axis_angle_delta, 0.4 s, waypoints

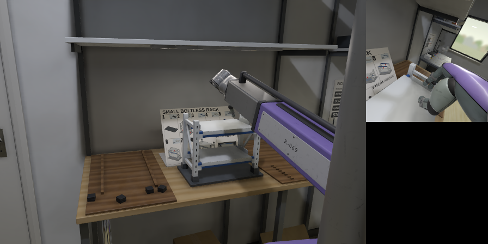R 795 27 295, 39 -6 -92, 33 -92 20, 27, tips 15 27 122, 21 68 124, 4 69 123, -12 69 120, -28 71 108. Base. Camera -302 411 544, 96 -12 -25, -12 -99 1

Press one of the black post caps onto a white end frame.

position: -9.7 12.0 -2.4; rotation: 0.15 0.16 0.98 9.5; gripper: 4.0; thumb: 0.0 -0.6 0.0; index: 0.0 0.6 -0.1; middle: 0.0 0.6 0.0; ring: 0.0 0.6 0.0; little: 0.0 0.6 -0.1
base: 0.0 0.0 0.0
